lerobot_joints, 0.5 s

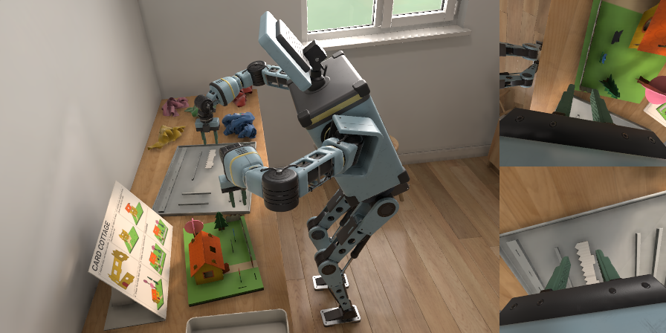R joints 117 50 -104 81 -87 77 -52, 568 -359 74, 0 0 -100, -99 11 0, 48. L joints 128 49 -106 120 -86 81 -12, 432 214 138, 0 0 -100, 99 16 0, 30. Torso joints 418. Base. Camera 351 1296 1036, 2 -82 -57, -99 4 -10
{"right_j1.pos": 116.7, "right_j2.pos": 49.9, "right_j3.pos": -104.1, "right_j4.pos": 81.5, "right_j5.pos": -87.1, "right_j6.pos": 77.4, "right_j7.pos": -52.4, "right_grip.pos": 44, "left_j1.pos": 127.7, "left_j2.pos": 49.5, "left_j3.pos": -105.6, "left_j4.pos": 119.9, "left_j5.pos": -86.3, "left_j6.pos": 80.6, "left_j7.pos": -11.8, "left_grip.pos": 28, "t1.pos": 418.4, "forward.pos": 0.0, "left.pos": 0.0, "turn_left.pos": 0.0}

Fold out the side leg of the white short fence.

{"right_j1.pos": 113.5, "right_j2.pos": 48.4, "right_j3.pos": -106.7, "right_j4.pos": 79.2, "right_j5.pos": -87.8, "right_j6.pos": 72.2, "right_j7.pos": -52.8, "right_grip.pos": 44, "left_j1.pos": 127.7, "left_j2.pos": 49.5, "left_j3.pos": -105.6, "left_j4.pos": 120.0, "left_j5.pos": -86.3, "left_j6.pos": 80.6, "left_j7.pos": -11.8, "left_grip.pos": 28, "t1.pos": 418.3, "forward.pos": 0.0, "left.pos": 0.0, "turn_left.pos": 0.0}
